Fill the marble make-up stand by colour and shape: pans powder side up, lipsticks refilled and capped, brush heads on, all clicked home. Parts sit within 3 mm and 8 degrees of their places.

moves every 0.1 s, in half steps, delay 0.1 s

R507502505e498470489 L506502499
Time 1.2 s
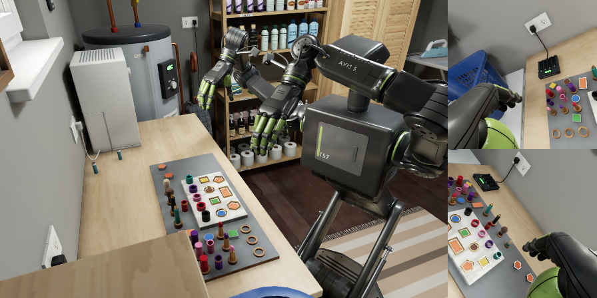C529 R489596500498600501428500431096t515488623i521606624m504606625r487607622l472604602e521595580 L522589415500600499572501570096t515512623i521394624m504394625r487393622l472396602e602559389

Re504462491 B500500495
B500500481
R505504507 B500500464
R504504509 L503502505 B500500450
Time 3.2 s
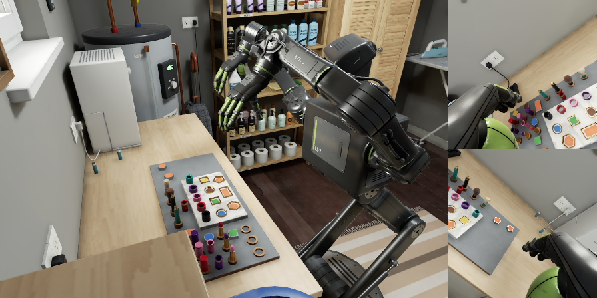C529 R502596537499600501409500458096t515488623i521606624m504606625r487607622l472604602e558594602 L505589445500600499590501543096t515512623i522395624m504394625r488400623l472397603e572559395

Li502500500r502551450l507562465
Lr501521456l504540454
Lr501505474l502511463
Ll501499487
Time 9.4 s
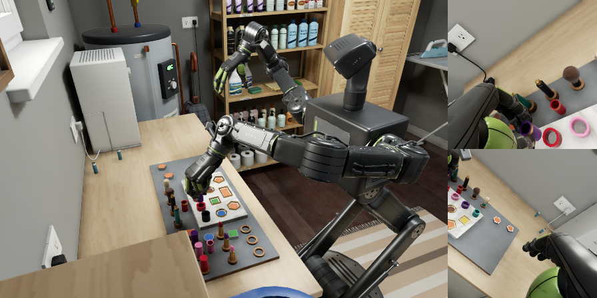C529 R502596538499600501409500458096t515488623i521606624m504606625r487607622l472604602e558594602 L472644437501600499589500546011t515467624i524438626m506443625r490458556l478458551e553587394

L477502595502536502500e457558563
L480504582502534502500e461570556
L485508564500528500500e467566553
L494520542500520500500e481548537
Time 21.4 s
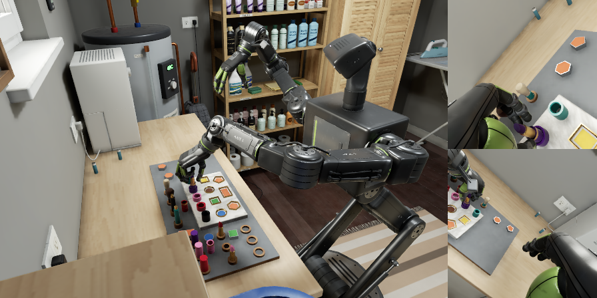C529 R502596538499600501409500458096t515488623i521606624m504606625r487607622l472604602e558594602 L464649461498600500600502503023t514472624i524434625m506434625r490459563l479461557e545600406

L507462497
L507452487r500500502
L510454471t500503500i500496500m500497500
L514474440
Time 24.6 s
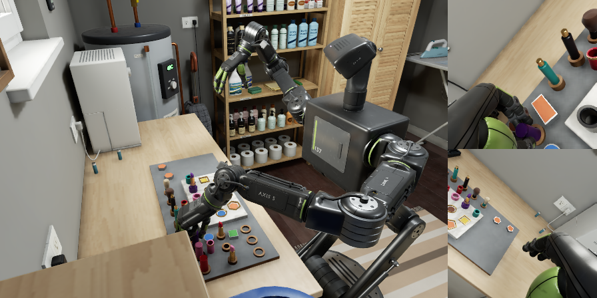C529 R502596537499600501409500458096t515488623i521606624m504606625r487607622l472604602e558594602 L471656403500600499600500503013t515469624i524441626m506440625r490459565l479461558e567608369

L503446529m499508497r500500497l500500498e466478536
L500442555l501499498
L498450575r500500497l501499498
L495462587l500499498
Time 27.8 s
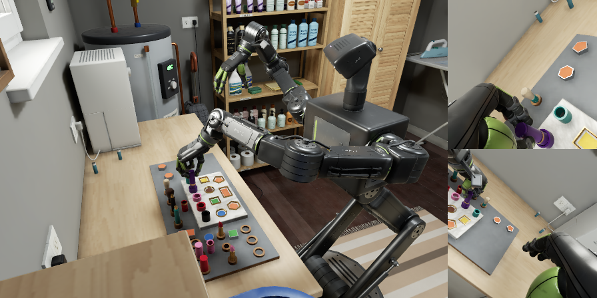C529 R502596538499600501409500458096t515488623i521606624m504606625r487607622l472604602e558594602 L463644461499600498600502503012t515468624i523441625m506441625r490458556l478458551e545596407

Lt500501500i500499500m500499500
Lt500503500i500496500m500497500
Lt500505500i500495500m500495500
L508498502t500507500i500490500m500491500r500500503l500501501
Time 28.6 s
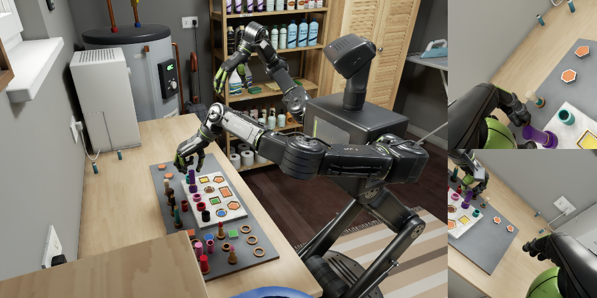C529 R502596538499600501409500458096t515488623i521606624m504606625r487607622l472604602e558594602 L463638461499600498600501503023t515473624i524435626m506435625r490460563l479461557e546594408

Lt500496500i500506500m500505500
hold
Lt500497500i500506500m500505500
Lt500496500i500507499m500505500
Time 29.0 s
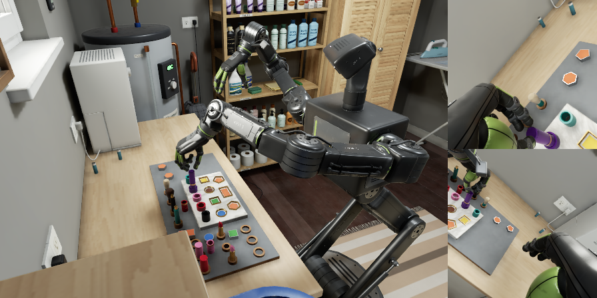C529 R502596538499600501409500458096t515488623i521606624m504606625r487607622l472604602e558594602 L463636461499600499600501503011t515467624i524442626m506441625r490460566l479461559e546593408

Li500506500m500505500
Lt500496500i500505500m500505500
L506510499t500496500m500505500
L506520499t500496500
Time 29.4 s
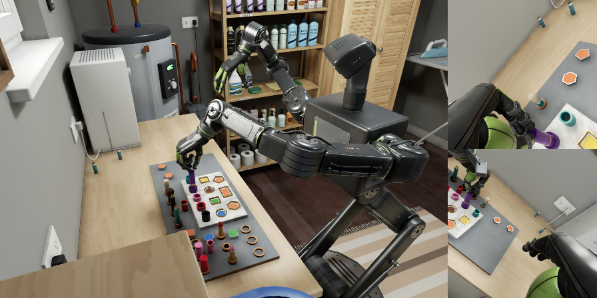C529 R502596538499600501409500458096t515488623i521606624m504606625r487607622l472604602e558594602 L463637461499600499600501503001t515463624i524448626m506446625r490460566l479461559e546593408

L506524499t500496500
L508526500t500499500i500501499
L506532501t500494498i499504499m500501500
L506540501t501491497i499505498m500501499r500499498l500500498e489532516
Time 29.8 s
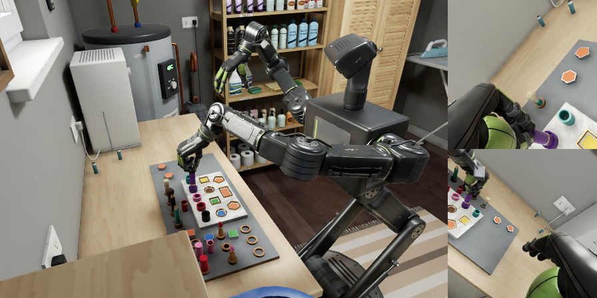C529 R502595538499600501409500458096t515488623i521606624m504606625r487607622l472604602e558594602 L464639461498600499600502503000t515462625i524450625m506452624r490460566l479461559e546595407

Lr500500497
L504536499t501490497i498506498m500501500l500500497
L502522498t502489496m500502500r500500497
L505504497t502488496i498505498r500500497l501499498
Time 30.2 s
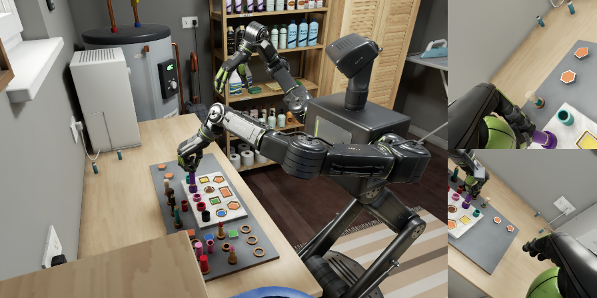C529 R502595538499600501409500458096t515488623i521606624m504606625r487607622l472604602e558594602 L464639462499600499600501503000t514461624i524451625m506452623r490460563l479461557e546595408

L507488497t503487495i498506497m500503499l501499498
L508476500t503486495i498507497r500499497l501499498
L512478502i498505498m500504498l500500498
L512488500t502487495i498506497m500505497r500499497l500500498
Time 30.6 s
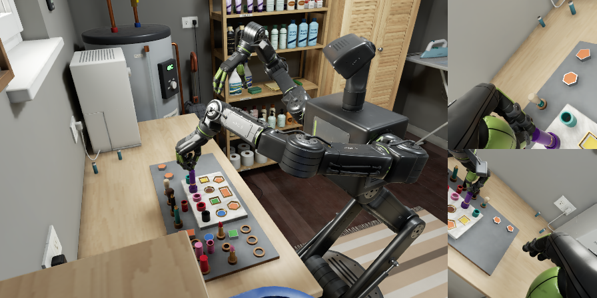C529 R501596537499600501409500458096t515488623i521606624m504606625r487607622l472604602e558594602 L463636461500600499600500503000t515458623i524452625m506452624r490459560l479460554e546593408

Lt502486495l500500498
Lr500499498l500499498
L504502501
Lr500499499l500499499
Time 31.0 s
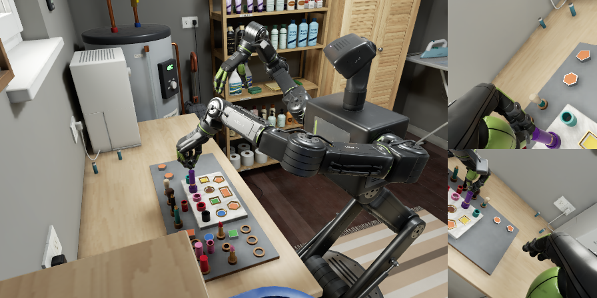C529 R502596538499600501409500458096t515488623i521606624m504606625r487607622l472604602e558594602 L464635461499600499600501503000t515458623i524451625m507451624r490458557l478459552e546592408

L507494493502498500500t501491496i498503499m499502499
L508482481t500508500i502489502m499487502r500501504l500500502
L507484454500498500500t500526502i501474502m500471503l501503505
L507498424500494500500t500532501i501467500m501471502r500502508l501502505e506516469
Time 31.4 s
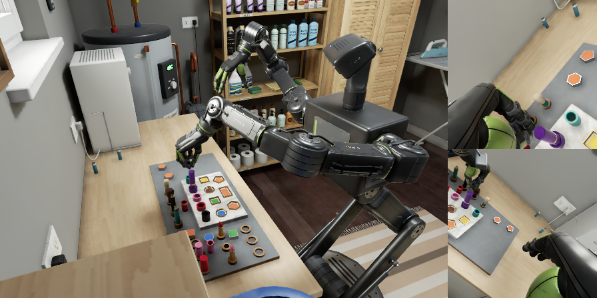C529 R502596538499600501409500458096t515488623i521606624m504606625r487607622l472604602e558594602 L464633458499600499600501504000t515459623i524446626m506445625r490459558l478459552e547592407

L507510402500492500500i500479500m500481500l500501503
L506512397500494500500i499488499m500490499r500500504l500500502
L506516397500494500500t500504500i499496499r500500502l500500502
L507516400500494500500
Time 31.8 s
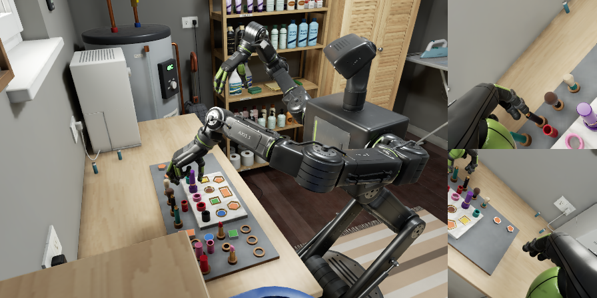C529 R502596537499600501409500458096t515488623i521606624m504606625r487607622l472604602e558594602 L464634437499600499600501509055t515489624i524419626m507419626r490460565l478461557e552593393

L507524402500492500500r500500501l500500502e510530469
L506534405500492500500
L506552428500492500500l501500501
L506578458500494498500
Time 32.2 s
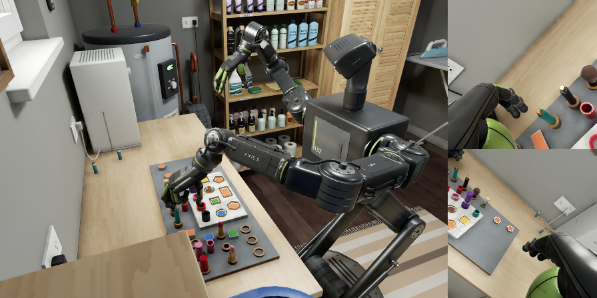C529 R502595537499600501409500458096t515488623i521606624m504606625r487607622l472604602e558594602 L464641416499600499599501515057t515490624i524417625m507417626r490460566l478461559e558596381

L505580483500494500500
L505562497
L506538503
hold
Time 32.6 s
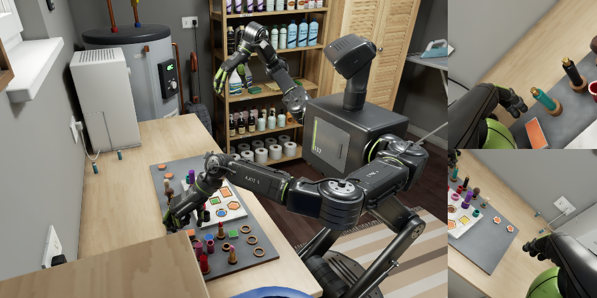C529 R502596537499600501409500458096t515488623i521606624m504606625r487607622l472604602e558595602 L464656412500600499598500519057t515490624i524417625m507417626r490460566l479461559e559605378

hold
hold
hold
hold
L506516499
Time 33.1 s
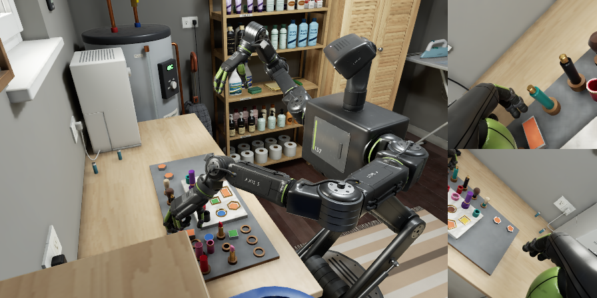C529 R502596537499600501409500458096t515488623i521606624m504606625r487607622l472604602e558594602 L464657412500600499598501519057t515490624i524417625m507417626r490460566l479461559e559606378

L508528500
L510524500
L510512502
L512506502
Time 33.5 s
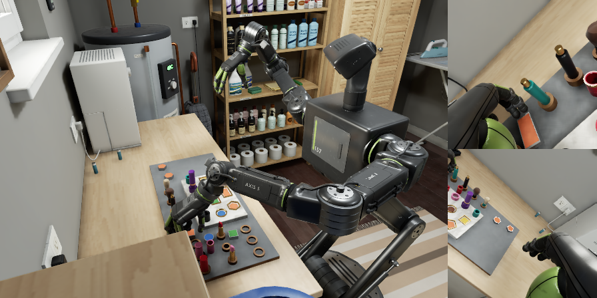C529 R502596537499600501409500458096t515488623i521606624m504606625r487607622l472604602e558594602 L464661412499600499598501518057t515490624i524417625m507417626r490460566l479461559e559608377

L514504503t500495500i500505500m500506500
L514506501m500505500e484508519
L510508500t500495500i500505500m500506500e482512521
L508504502t500496500i500505500m500506499
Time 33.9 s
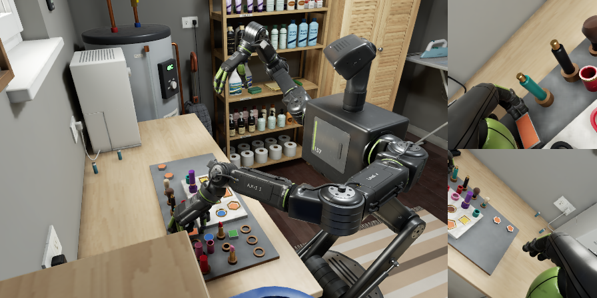C529 R502596538499600501409500458096t515488623i521606624m504606625r487607622l472604602e558594602 L466662412500600499598500519049t515486624i524421625m507422626r490460566l479461559e560608376

Lt500496500i500505500m500506500
L506502501t500501500i500501500m500501500
Lt500494499i500502500m499503499r500500499
Lt501487498i499505499m499506498r500500497l500500498
Lt501481497i499508499m499508498
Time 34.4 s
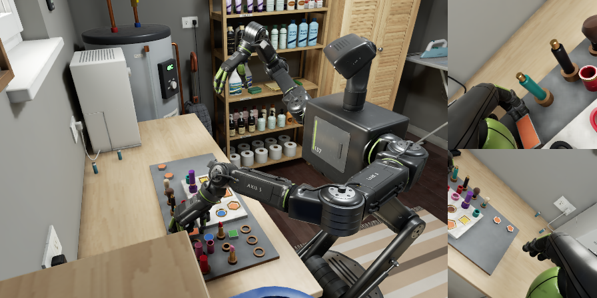C529 R502596537499600501409500458096t515488623i521606624m504606625r487607622l472604602e558594602 L466662412500600499598501518046t515485624i524423625m507424626r490460566l479461559e560608376

L506498501500502500500t501483497m500508498r500500497l501500497
L506480499500506500500t501482497i499509499m500510498r500500497
L506458499500512500500r500500497l501500498
L506440501500522500500r500500497l500500498
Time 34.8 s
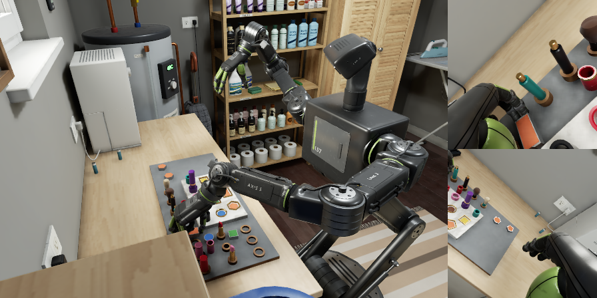C529 R502596537499600501409500458096t515488623i521606624m504606625r487607622l472604602e558594602 L466661412500600499599500516044t515483624i524424625m506425625r490460562l479461556e560607376

L506430503500532500500r500500497l500500498
L507430503500536500500
L511438508500536500500r500499497l500499498
L515450517500534500500
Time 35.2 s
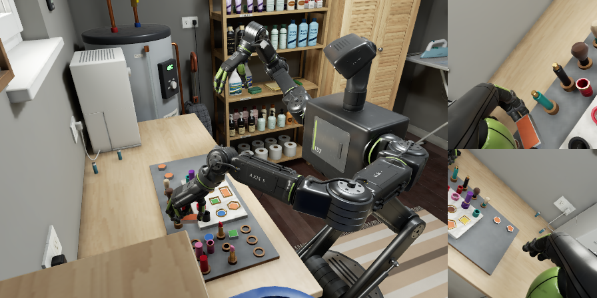C529 R502596537499600501409500458096t515488623i521606624m504606625r487607622l472604602e558594602 L466646413500600499600500495044t515483624i523424625m506425626r491460559l479461554e562603375

L519464526500534500500e479502524
L526480534500536500500t500482497r499499499l500499499
L529492540502536500500
L533506549502534500500
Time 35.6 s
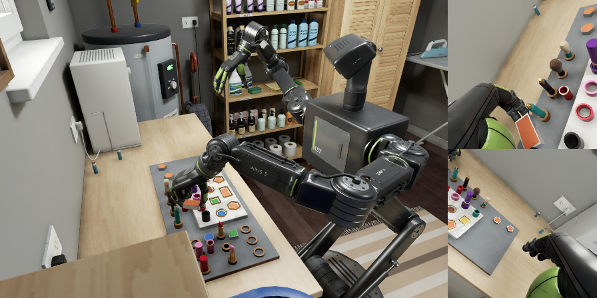C529 R502596537499600501409500458096t515488623i521606624m504606625r487607622l472604602e558594602 L469638418499600499595500468044t515483624i523424625m506425626r490459557l479459552e563600374

L536516556500534500500r500499499l500499499
L537520560500536500500
L537522560500536500500
L537522560500534500500
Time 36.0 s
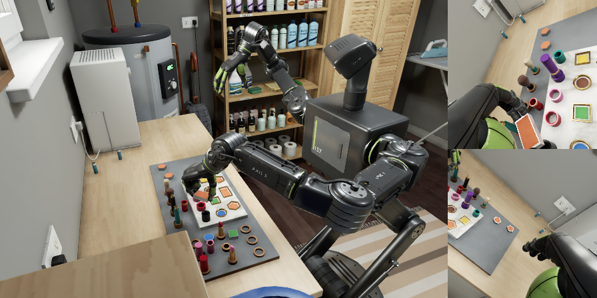C529 R502596537499600501409500458096t515488623i521606624m504606625r487607622l472604602e558594602 L476640430499600500583501444043t515483624i523424625m506425626r490458556l478458551e562604375

L539522563500534500500e472526531
L539520561500534500500
L538520558500534500500
L536520556502534500500
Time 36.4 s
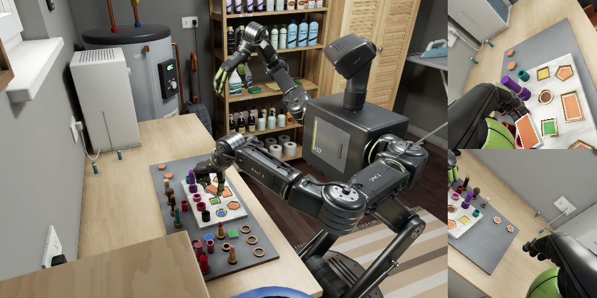C529 R502596538499600501409500458096t515488623i521606624m504606625r487607622l472604602e558594602 L483645443499600500565500424043t515483624i523424625m506425626r490458556l478458551e559608377

L533520551502534500500
L528520544500530500500
L525520537500524500500
L519526526500518500500
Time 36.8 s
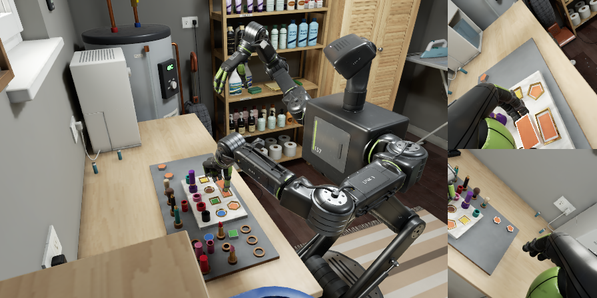C529 R502596537499600501409500458096t515488623i521606624m504606625r487607622l472604602e558594602 L489650455499600500544501410043t515483624i523424625m506425626r490458556l478458551e555612381

L514530513500512500500
L507522503
hold
hold
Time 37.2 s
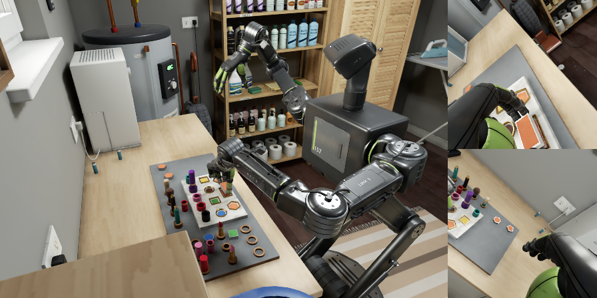C529 R502596538499600501409500458096t515488623i521606624m504606625r487607622l472604602e558594602 L492655458499600501535501406043t515483624i523424625m506425626r490458556l478458551e554617383

hold
L504506501500504500500
L502512502498508500500
L502514502498506500500
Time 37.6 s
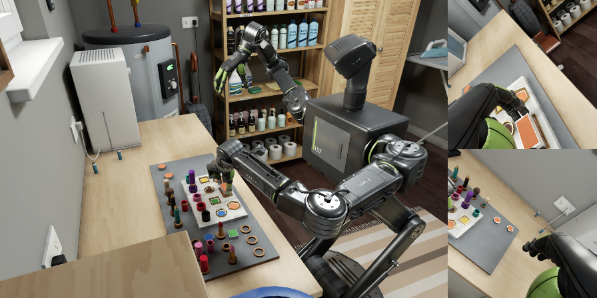C529 R502596538499600501409500458096t515488623i521606624m504606625r487607622l472604602e558594602 L491656458500600500533501406043t515483624i523424625m506425626r490458556l478458551e554617383

L504512501
hold
hold
L504504499
hold
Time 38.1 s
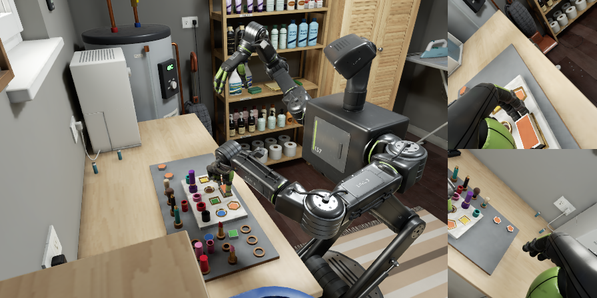C529 R502596538499600501409500458096t515488623i521606624m504606625r487607622l472604602e558594602 L491658459500600500531500405043t515484624i523425625m506425626r490458556l478458551e554618384

Lt501486498i500506499m500507498r500499500
L504502499t500495500i500502500m500502500
Lt500501500i500499500m500499500r500501500
Lt500503500i500497500m500497500r500501500
L504500499t500505500i500495500m500495500
L504492499e488500518
L504482499t501494500i500505500m500506500r500501510l501503509e488496518
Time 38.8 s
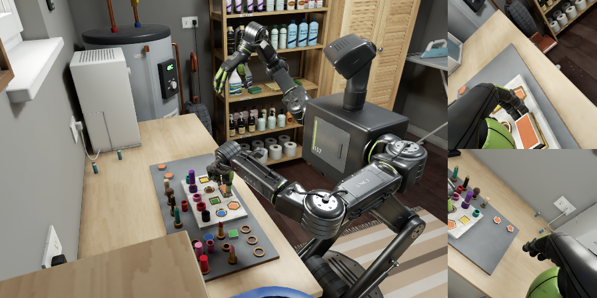C529 R502596537499600501409500458096t515488623i521606624m504606625r487607622l472604602e558594602 L491658458500600500531500405052t514488624i524420626m506421626r490458556l478458551e554618384

L506482499t501494500i500505500m500506500e491496515
L508486500t500494500i500505500m500506500r500501508e491502515
Lt500495500i500506500m500506500l500500502
L504496501m500506500
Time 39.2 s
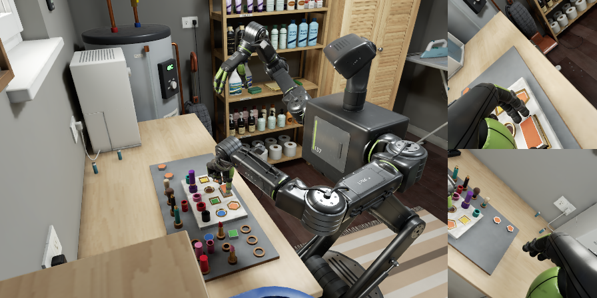C529 R502596538499600501409500458096t515488623i521606624m504606625r487607622l472604602e558594602 L491654458500600500531500405041t515482625i524425626m506427626r490460566l479461560e554615384

Lt500496500i500506500m500506500
Lt500495500i500506500m500506500
Lt500495500i500506500m500506500
Lt500495500i500506500m500506500
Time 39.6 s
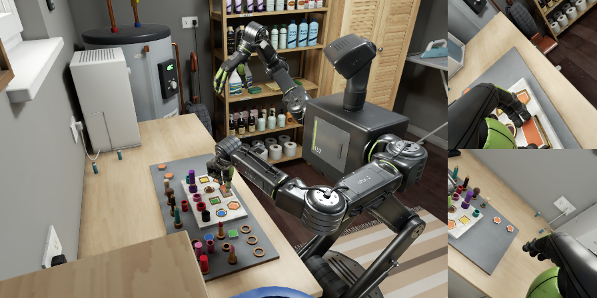C529 R502596538499600501409500458096t515488623i521606624m504606625r487607622l472604602e558594602 L491654458500600500531500405028t515477625i524433626m506434626r490460566l479461560e554615384

Lt500495500i500506500m500506500
Lt500495500i500506500m500506500
Lt500494500i500506500m500506500
Lt500494500i500506500m500507500
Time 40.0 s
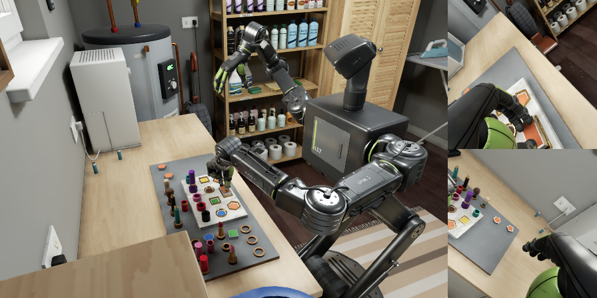C529 R502596538499600501409500458096t515488623i521606624m504606625r487607622l472604602e558594602 L491654458500600500531500405015t515471625i524440626m506442626r490460566l479461560e554615384

Lt500494499i500506499m500507499
Lt500494500i500506500
Lt500495500i500505500
L504502499t500496500
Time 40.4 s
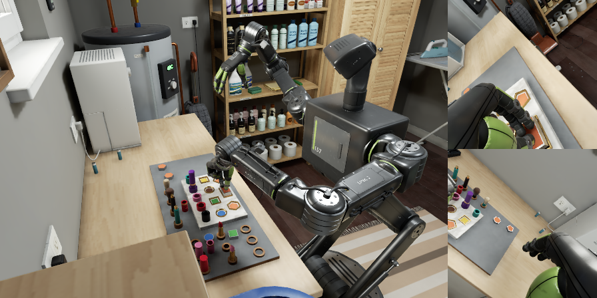C529 R502596538499600501409500458096t515488623i521606624m504606625r487607622l472604602e558594602 L491654458500600500531500405001t515464624i524447626m506449625r490460566l479461560e554615384

L504510499t500495500
L504518499t500495500
L506520501t500498499i500501499m500501499
L504526501t500491496i499504498m500504498r500500499l500500499
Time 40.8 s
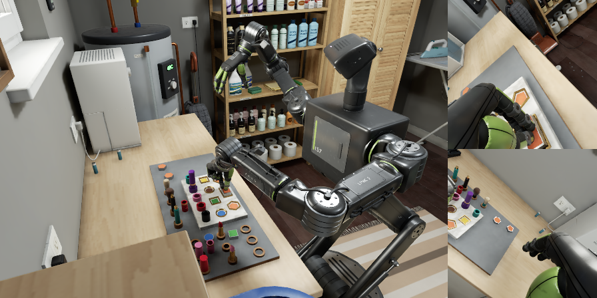C529 R502595537499600501409500458096t515488623i521606624m504606625r487607622l472604602e558594602 L491655458499600500531500405000t516461625i524450626m506450625r490460566l479461560e554616384

L504534501t501484494i498507497m499506497r500500497l500500497
L504538499t501481493i498508497m499506497l501500497
L505538497t501483494r500500497
L505536497t501485494i498507497l501500498
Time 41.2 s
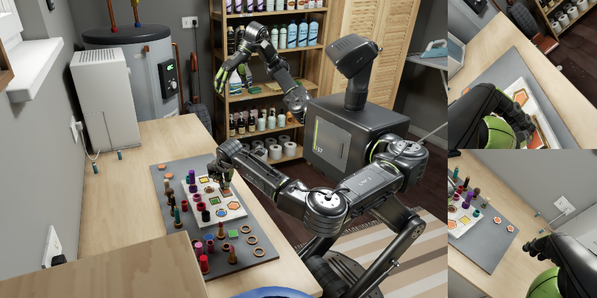C529 R502595537499600501409500458096t515488623i521606624m504606625r487607622l472604602e558594602 L491656459499600501532501405000t516458624i524451625m505452624r490460563l479461557e554617384

L504522499t501491496i498502498m500501499l500500499
L504506499498500500500t500501499i500495500m501493501r500500502l500500502
L504490499t500509501i500490501m501488502l500500502
L504478499i501489501m501489501
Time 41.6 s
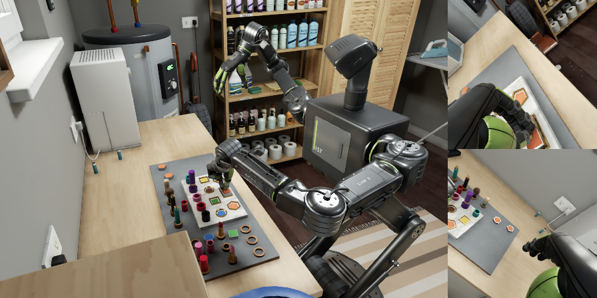C529 R501596538499600501409500458096t515488623i521606624m504606625r487607622l472604602e558594602 L491656458500600500532500405000t515458623i524449624m506449624r490460563l479461557e554617384

L508480500i500492501m500493501r500500502l500500502
hold
Lt500502500
hold
